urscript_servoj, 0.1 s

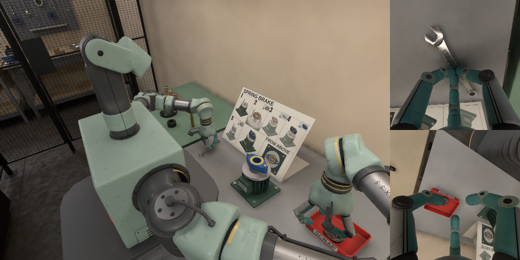R joints 101 63 -98 126 -120 107 120, 388 -297 200, 0 0 -100, 3 100 0, 44, tips 0 -30 132, 26 15 133, -26 15 133. L joints 53 60 -69 105 -137 95 120, 443 336 17, 2 -7 -100, -29 95 -7, 2, tips 0 11 145, 5 -6 145, -6 -6 146. Torso joints 448. Base. Camera -18 -445 758, 36 74 -57, 86 -50 -10
servoj([1.7562, 1.1054, -1.7128, 2.2031, -2.0866, 1.8650, 2.0981]) # right
rq_move(177) # right
set_thumb([0.000, -0.030, 0.132]) # right
set_index([0.026, 0.015, 0.133]) # right
set_middle([-0.026, 0.015, 0.133]) # right
servoj([0.9269, 1.0438, -1.2044, 1.8281, -2.3921, 1.6660, 2.1014]) # left
rq_move(252) # left
set_thumb([0.000, 0.011, 0.145]) # left
set_index([0.005, -0.006, 0.145]) # left
set_middle([-0.006, -0.006, 0.146]) # left
set_torso([0.448])
set_base([0.000, 0.000, 0.0000])

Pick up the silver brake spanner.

servoj([0.9233, 1.0435, -1.2033, 1.8266, -2.3911, 1.6614, 2.1042]) # left
rq_move(210) # left
set_thumb([0.000, -0.011, 0.131]) # left
set_index([-0.021, 0.012, 0.121]) # left
set_middle([0.022, 0.012, 0.120]) # left
set_base([0.000, 0.000, -0.0001])
